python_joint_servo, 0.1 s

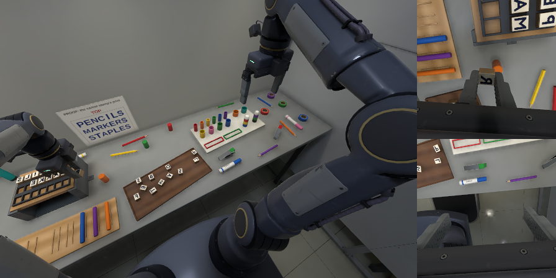R joints 27 -4 23 73 -19 107 -11, 336 -365 377, 0 0 -100, 0 -100 0, 110. L joints -24 30 -35 85 -4 68 73, 502 261 145, 0 0 -100, 98 -20 0, 23. Torso joints 437. Base. Camera 41 -36 648, 58 -30 -76, -46 -89 0
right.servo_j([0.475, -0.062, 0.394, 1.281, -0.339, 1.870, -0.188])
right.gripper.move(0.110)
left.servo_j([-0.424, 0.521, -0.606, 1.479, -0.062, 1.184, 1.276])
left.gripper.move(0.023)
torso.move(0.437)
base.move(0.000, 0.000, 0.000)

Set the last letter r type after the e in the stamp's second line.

right.servo_j([0.475, -0.061, 0.395, 1.281, -0.340, 1.871, -0.187])
left.servo_j([-0.282, 0.565, -0.622, 1.340, -0.021, 1.240, 1.210])
left.gripper.move(0.000)
